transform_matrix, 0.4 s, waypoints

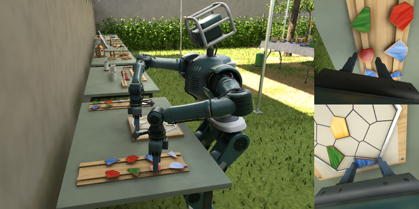R 445 31 837, 0 0 -100, 4 100 0, 61. L 416 418 839, 0 -1 -100, -35 -94 1, 54. Base. Camera 591 1256 1400, -20 -92 -34, -98 21 -1
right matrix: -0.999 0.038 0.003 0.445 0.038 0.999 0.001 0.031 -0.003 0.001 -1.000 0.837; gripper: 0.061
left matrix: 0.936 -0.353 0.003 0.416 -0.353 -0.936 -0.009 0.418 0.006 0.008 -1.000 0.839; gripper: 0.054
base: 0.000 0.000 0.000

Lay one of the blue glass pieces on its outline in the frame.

right matrix: -1.000 0.029 0.003 0.445 0.029 1.000 0.001 0.032 -0.003 0.001 -1.000 0.836; gripper: 0.051
left matrix: 0.933 -0.361 -0.002 0.416 -0.361 -0.933 0.002 0.421 -0.002 -0.001 -1.000 0.831
